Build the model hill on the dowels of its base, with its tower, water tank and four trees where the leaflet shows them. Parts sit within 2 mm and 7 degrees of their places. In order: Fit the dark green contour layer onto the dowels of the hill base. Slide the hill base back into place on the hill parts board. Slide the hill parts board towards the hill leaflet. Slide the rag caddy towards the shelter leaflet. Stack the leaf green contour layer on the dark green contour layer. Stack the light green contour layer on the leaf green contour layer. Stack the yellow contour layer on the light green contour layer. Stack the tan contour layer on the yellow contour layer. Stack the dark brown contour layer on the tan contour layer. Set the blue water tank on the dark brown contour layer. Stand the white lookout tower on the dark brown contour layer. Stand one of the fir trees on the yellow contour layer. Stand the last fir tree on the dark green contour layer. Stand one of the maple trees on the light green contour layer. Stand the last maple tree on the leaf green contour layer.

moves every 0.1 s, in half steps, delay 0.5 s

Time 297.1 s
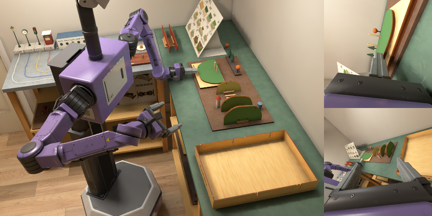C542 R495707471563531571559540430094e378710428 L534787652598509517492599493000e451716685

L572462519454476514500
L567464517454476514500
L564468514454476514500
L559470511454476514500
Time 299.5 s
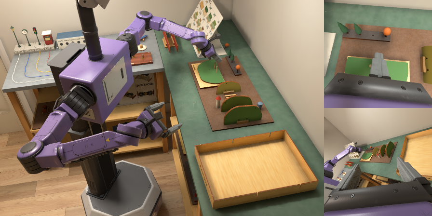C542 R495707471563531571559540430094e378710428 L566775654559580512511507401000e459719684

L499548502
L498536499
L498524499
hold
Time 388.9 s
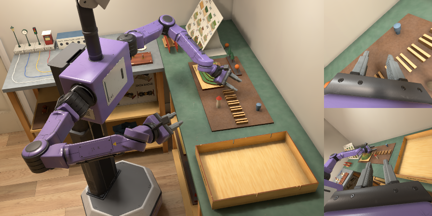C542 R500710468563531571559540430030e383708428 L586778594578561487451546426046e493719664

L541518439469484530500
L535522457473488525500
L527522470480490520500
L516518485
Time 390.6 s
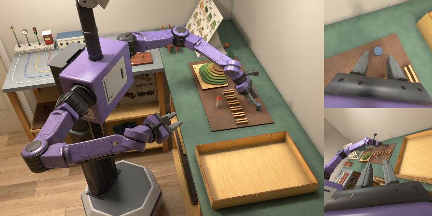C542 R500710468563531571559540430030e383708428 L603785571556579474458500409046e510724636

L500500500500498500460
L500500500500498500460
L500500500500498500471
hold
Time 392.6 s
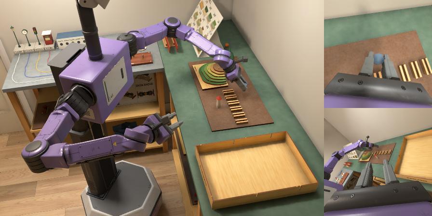C542 R500710468563530571559540430030e383708428 L591778600560579486477500403024e495718662

L425468627500476500500
L430476622500476500500
L436490612500476500500e407502537
L451508585499478502500
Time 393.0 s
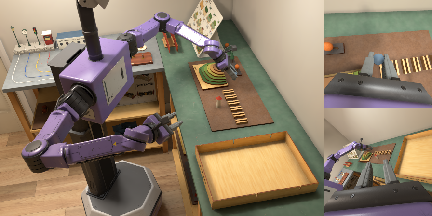C542 R500710468563530571559540430030e383708428 L580772619561579492488500401024e480717674

L467524558501482503500
L484522530
L493516515
hold
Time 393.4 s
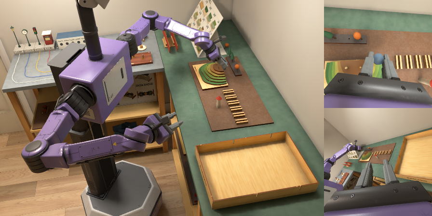C542 R500710468563530571559540430030e383708428 L569768638562579500500500400024e464718682

hold
hold
hold
L500504500
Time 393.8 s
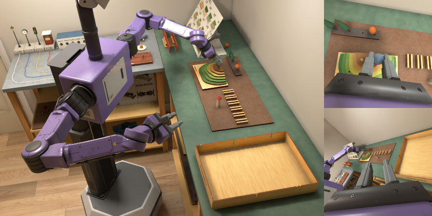C542 R500710468563531571559540430030e383708428 L565771645561579504507500400024e459717684

L500508500499498497500
L500510500
L498512499
L498510499
L500510500
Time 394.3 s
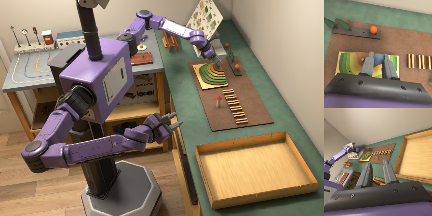C542 R500710468563531571559540430030e383708428 L565772645561579505508500400024e459717684

L500508500
hold
hold
hold
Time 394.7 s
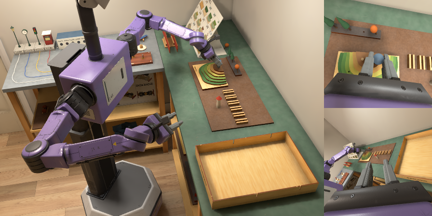C542 R500710468563531571559540430030e383708428 L565773645562579505508500400024e459718684

hold
L500504500
L500510500
L500514500
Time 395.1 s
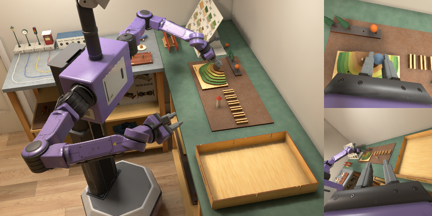C542 R500710468563531571559540430030e383708428 L565774645562579505509500400024e459718684

L500516500
hold
L500506500500500500510
L500502500500500500508
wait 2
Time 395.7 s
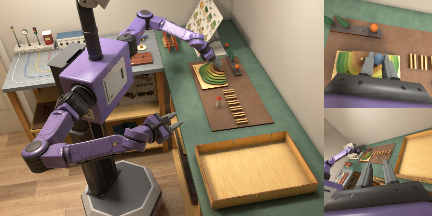C542 R500710468563531571559540430030e383708428 L565776645562579505509500400024e460718683

hold
hold
hold
hold
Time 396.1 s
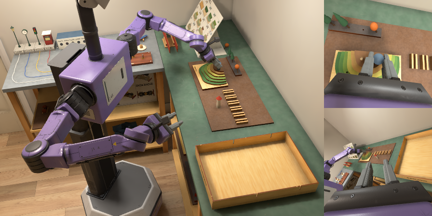C542 R500710468563531571559540430030e383708428 L565777645562579505509500400024e460718683

L484482497
L470464493500502500500
L457456470502506501500
L451464443501514503500
L457488406500522504500
L465508379500528504500
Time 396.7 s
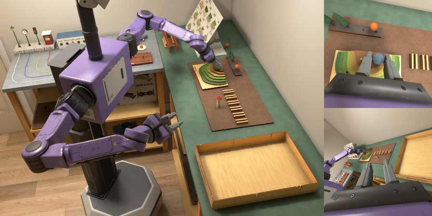C542 R500710468563531571559540430030e383708428 L565777645562579505508500400032e460718683

L470522362502532505500
L474522354502534505515
L473512350501534507500
L472502349501536507500
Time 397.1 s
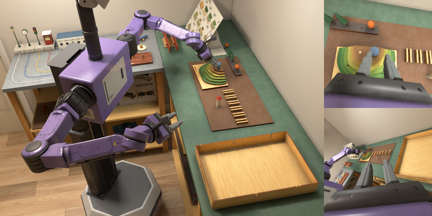C542 R500710468563530571559540430030e383708428 L558771639561579502503500400032e456718684

L472490347499536506500
L473484350499536506500
L481488358500536504500
L490498371500534504500
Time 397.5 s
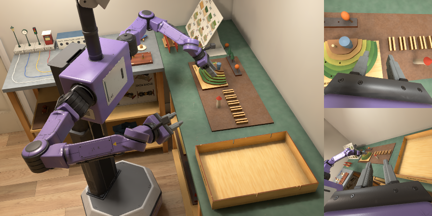C542 R500710468563531571559540430030e383708428 L554774618559581493487501401047e465718682

Re500498500 L501514400500528504500e569504454
L509524432500522504500
L510522463
L507514484
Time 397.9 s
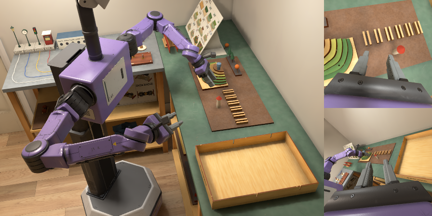C542 R500710468563531571559540430030e383708428 L550772595554583483469500405047e478717676

hold
hold
hold
hold
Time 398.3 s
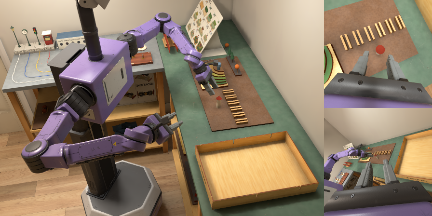C542 R500710468563530571559540430030e383707428 L551775582549584477457500410047e487717670

L509514495
L519528491
L527544488
L531550485
L528546486
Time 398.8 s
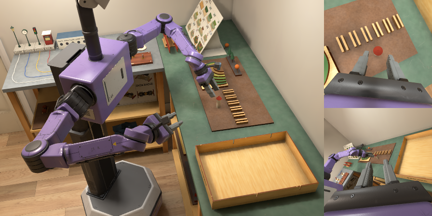C542 R500710468563531571559540430030e383707428 L551776581549584476456500410047e487718669

L523536488
L514524493
hold
hold
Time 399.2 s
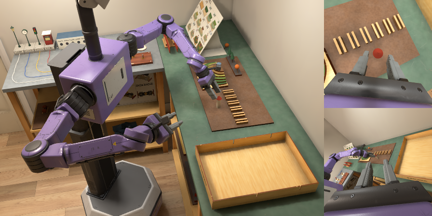C542 R500710468563531571559540430030e383707428 L555781580549584476456500410047e490719667

L500500500501500498460
L500500500500500500460
L500500500500500500460
L500500500500500500490
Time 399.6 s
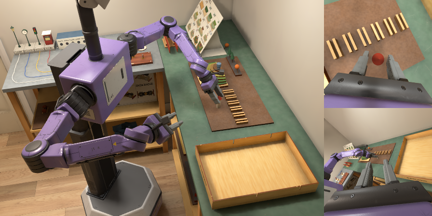C542 R500710468563531571559540430030e383707428 L558785579549584476456500410047e493720664

L500496500500500500490
L501476503500500500490
L500452511500498500500
L501422536500496500500
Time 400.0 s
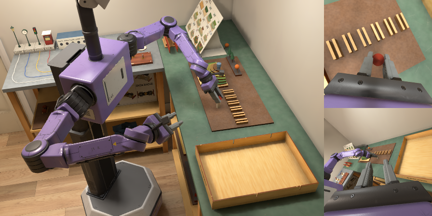C542 R500710468563531571559540430030e383707428 L558785579549584476456500410028e493720664

L504402563500494500500
L505388586500492500500
L506382599500492500500
L505382605500490500500
L508382609500490500500
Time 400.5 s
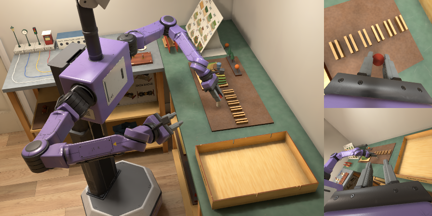C542 R500710468563531571559540430030e383707428 L558780580549584476456500410028e491718666

L507390615500490500500
L508400624500488500500
L509424636500486500500
L510448647500486500500
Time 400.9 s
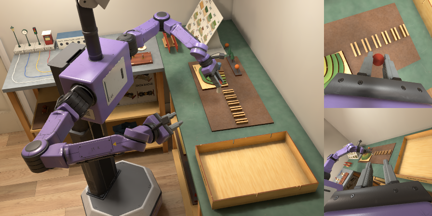C542 R500710468563530571559540430030e383707428 L559763593550584478460500408028e482715673

L511484652500486500500
L512514653500486500500e431510526
L510546649502486501500
L510566643502486501500
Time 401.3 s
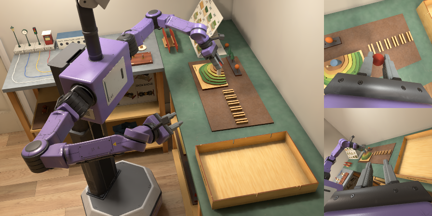C542 R500710468563530571559540430030e383707428 L560748611552583481465500406028e472716679

L509578631502486501500
L508584613500486500500
L506580584500488500500
L502568554
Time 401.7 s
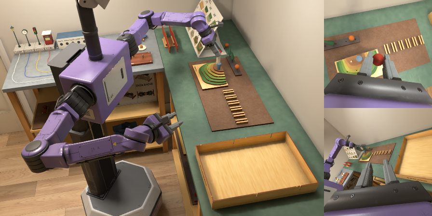C542 R500710468563530571559540430030e383707428 L562747631553584484471500404028e464718682

L500546529500494500500
hold
L500510504
hold
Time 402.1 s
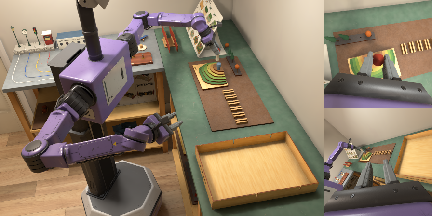C542 R500710468563531571559540430030e383707428 L563759651553584488479500402028e455719685

L500502500
hold
hold
L500504500
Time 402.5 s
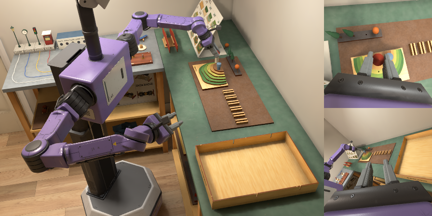C542 R500710468563531571559540430030e383707428 L563765655554584490481500402028e453720685

L500506500502500501500
L500510500
L500510500
L500512500
L500510500
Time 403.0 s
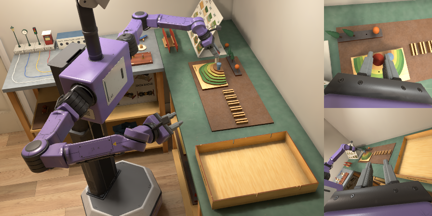C542 R500710468563531571559540430030e383707428 L563765655554584490481500402028e454720685

L500508500
hold
hold
hold
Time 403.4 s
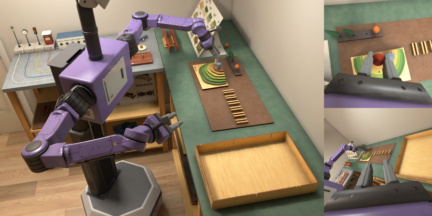C542 R500710468563531571559540430030e383707428 L564767655553584490481500402028e454720685

hold
L500504500
L500510500
L500514500
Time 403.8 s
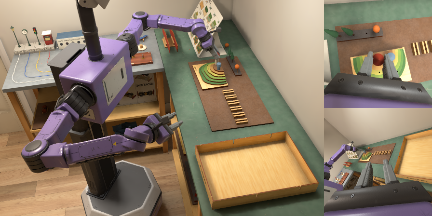C542 R500710468563531571559540430030e383707428 L564768655553584490481501402028e454720685

L500516500
hold
L500506500500502500510
hold
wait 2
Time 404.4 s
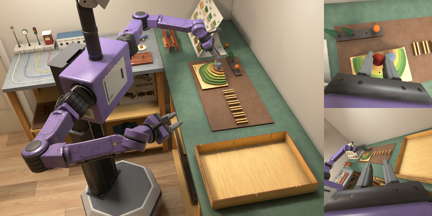C542 R500710468563531571559540430030e383707428 L564769655553584490481501402028e454720685

hold
hold
L486478502
L472454505500498500500
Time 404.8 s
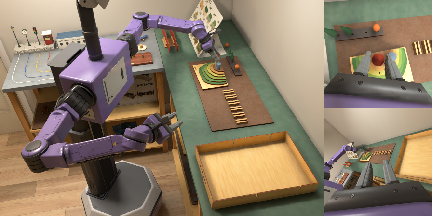C542 R500710468563531571559540430030e383707428 L564770655553584490481501402038e454720685

L468424508498492499500
L473412512496486500500
L497428521492474503500
L521460531489462506500
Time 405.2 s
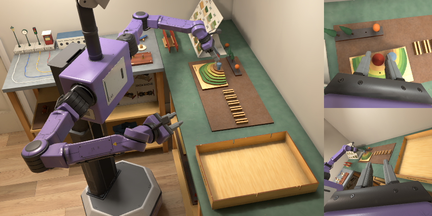C542 R500710468563531571559540430030e383707428 L563770655553584490480501402038e454720685

L539494540485454509500
L550514545483450508500
L552526545483450508500
L552532545484448506500
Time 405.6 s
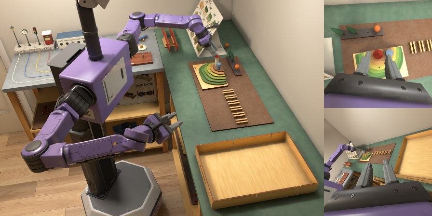C542 R500710468563530571559540430030e383707428 L559760656554584491484500401038e450720685

L552538545484448506500
L552542545484448506500
L554548546484448506500
L554552546484448506500
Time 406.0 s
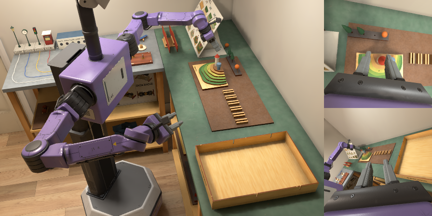C542 R500710468563531571559540430030e383707428 L566759663551586497510491401038e456719684

L552558545484448506500
L550562545486448507500
L549568542486450507500
L547568537487454505500
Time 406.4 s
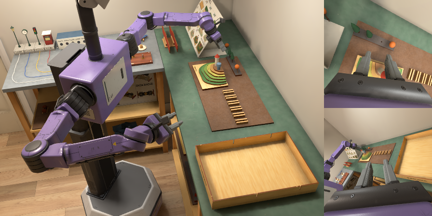C542 R500710468563531571559540430030e383707428 L574765669548588503537483408038e464718682

L540566527489462504500
L530556520492470503500
L519538511495480502500
hold
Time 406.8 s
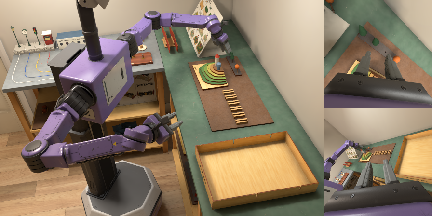C542 R500710468563531571559540430030e383707428 L581774676543590508560478423038e474717678

hold
L502502501
hold
hold
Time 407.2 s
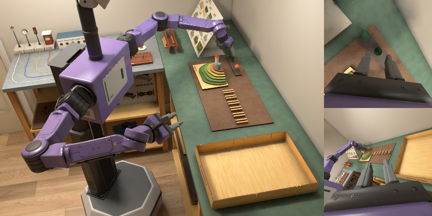C542 R500710468563531571559540430030e383707428 L587783680539591511573476436038e483717673

L508518501
L516534503
L520546505
L521544503
L514532502
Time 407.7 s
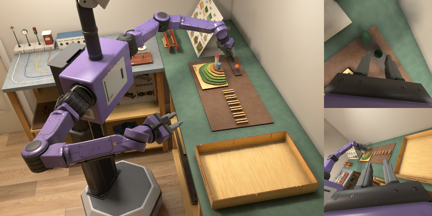C542 R500710468563531571559540430030e383707428 L587784680539591511575476438038e484717672

hold
hold
L499500502
hold
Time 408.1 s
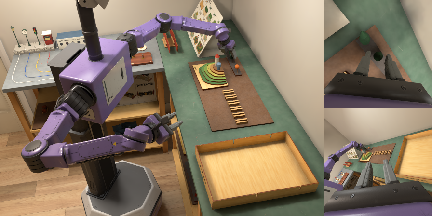C542 R500710468563531571559540430030e383707428 L590789680539591511575476438038e487718669

L500500500500500500481
L500500500
hold
hold
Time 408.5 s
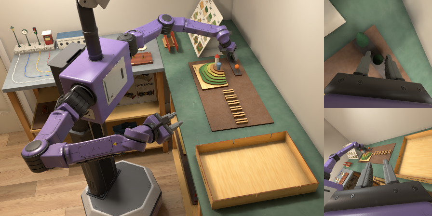C542 R500710468563531571559540430030e383707428 L591791681539591511575476438038e489718668

L499496502500500500492
L499478506500502500500
L500452511
L500416511503508499500
L499384508505512498500
L498362504508516497500
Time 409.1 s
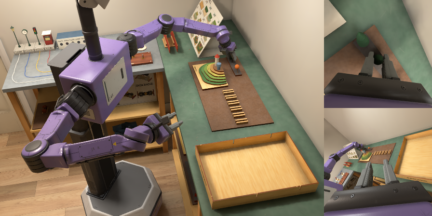C542 R500710468563531571559540430030e383707428 L591791681539591511575476438024e489718668

L496352500510518498500
L492348494510520498500
L483350488512522499500
L469354475512524499500
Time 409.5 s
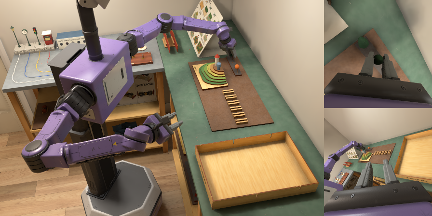C542 R500710468563531571559540430030e383707428 L591782682540591511573476435024e487716670

L452362465513526499500
L434374451514528498500
L420392440514530498500
L407434429517532497500
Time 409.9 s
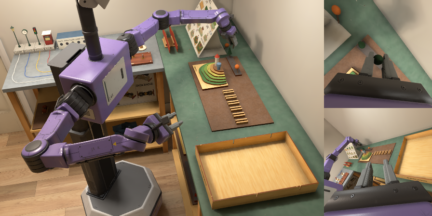C542 R500710468563531571559540430030e383707428 L590760682542590511565479427024e483713673

L398480424516534498500e424538538
L399534426516532498500e414544536
L408576432513530499500e412542530
L420608440512526499500
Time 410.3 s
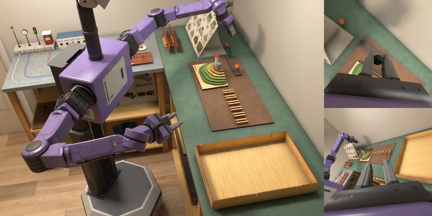C542 R500710468563531571559540430030e383707428 L582740676545589512554483418024e476713677

L430626446509524500500
L437634450509522500500
L442636454509520500500
L448632459509520500500
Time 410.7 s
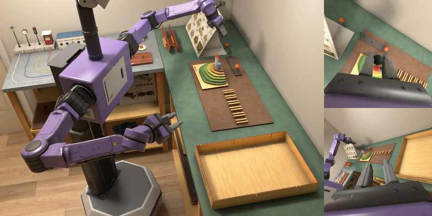C542 R500710468563531571559540430030e383707428 L567740665548587512540490409024e465719682

L455624464507520499500
L468606474507518499500
L479582484505516498500
L488552492
